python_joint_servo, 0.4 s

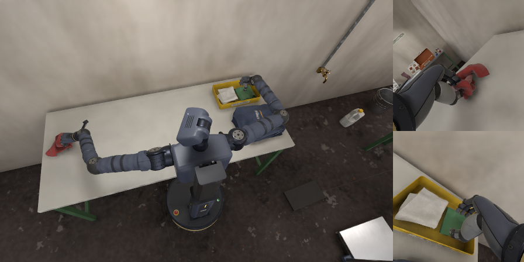R joints 89 80 -88 88 80 -52 14, 569 -521 974, 4 -1 -100, 100 -7 4, 46, tips 15 16 124, 21 77 125, 4 77 125, -13 77 122, -28 80 109. L joints 44 78 -60 65 27 -52 88, 481 797 866, 11 33 -94, -29 -89 -35, 5, tips 16 -39 122, 21 -60 125, 4 -59 124, -12 -55 122, -27 -57 109. Torso joints 660. Base. Camera -368 184 2170, 47 -18 -87, -28 -96 5
right.servo_j([1.551, 1.400, -1.535, 1.527, 1.403, -0.915, 0.250])
right.gripper.move(0.046)
right.move_thumb(0.015, 0.016, 0.124)
right.move_index(0.021, 0.077, 0.125)
right.move_middle(0.004, 0.077, 0.125)
right.move_ring(-0.013, 0.077, 0.122)
right.move_little(-0.028, 0.080, 0.109)
left.servo_j([0.770, 1.365, -1.054, 1.131, 0.463, -0.916, 1.539])
left.gripper.move(0.005)
left.move_thumb(0.016, -0.039, 0.122)
left.move_index(0.021, -0.060, 0.125)
left.move_middle(0.004, -0.059, 0.124)
left.move_ring(-0.012, -0.055, 0.122)
left.move_little(-0.027, -0.057, 0.109)
torso.move(0.660)
base.move(0.000, 0.000, 0.000)

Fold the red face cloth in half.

right.servo_j([1.550, 1.400, -1.535, 1.526, 1.403, -0.914, 0.250])
left.servo_j([0.837, 1.450, -0.993, 1.232, 0.613, -0.987, 1.343])
left.gripper.move(0.000)
left.move_thumb(0.016, -0.050, 0.119)
left.move_index(0.021, -0.050, 0.122)
left.move_middle(0.004, -0.056, 0.123)
left.move_ring(-0.012, -0.054, 0.122)
